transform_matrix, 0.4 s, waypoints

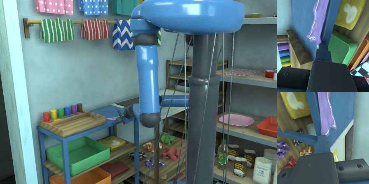R 440 -91 735, 82 1 -58, 58 0 82, 0. L 440 89 734, 82 1 -57, -57 -1 -82, 0. Base. Camera -752 1151 1323, 66 -71 -24, -73 -68 -1
right matrix: -0.004 0.576 0.818 0.440 1.000 -0.001 0.006 -0.091 0.004 0.818 -0.576 0.735; gripper: 0.000
left matrix: 0.009 -0.572 0.820 0.440 -1.000 -0.009 0.005 0.089 0.004 -0.820 -0.572 0.734; gripper: 0.000
base: 0.000 0.000 0.000

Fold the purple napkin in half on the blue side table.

right matrix: -0.003 0.576 0.818 0.441 1.000 -0.001 0.004 -0.091 0.004 0.818 -0.576 0.738
left matrix: 0.011 -0.573 0.820 0.441 -1.000 -0.008 0.007 0.089 0.003 -0.820 -0.573 0.737
